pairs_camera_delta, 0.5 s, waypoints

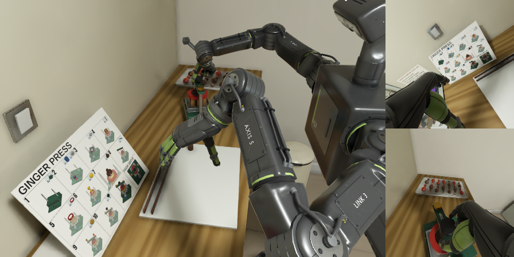R 25 -238 1344, -35 62 70, 58 -44 68, 37, tips 15 11 125, 15 83 126, 6 44 74, -10 41 65, -21 39 59. L -3 75 682, 1 84 54, 99 4 -10, 96, tips 15 12 123, 21 -106 124, 4 -106 125, -13 -107 122, -28 -104 102. Base. Camera 736, -1 -84 -54

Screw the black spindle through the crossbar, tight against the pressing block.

R: position x=+1 y=+1 z=+2 grip=-1 thumb thumb_x=+0 thumb_y=-1 thumb_z=+0 index index_x=+0 index_y=+0 index_z=+0 middle middle_x=+0 middle_y=+0 middle_z=+0 ring ring_x=+0 ring_y=-1 ring_z=+1 little little_x=+0 little_y=+0 little_z=+0 | L: position x=+0 y=+0 z=+0 | base forward=+0 left=+0 turn_left=+0.0
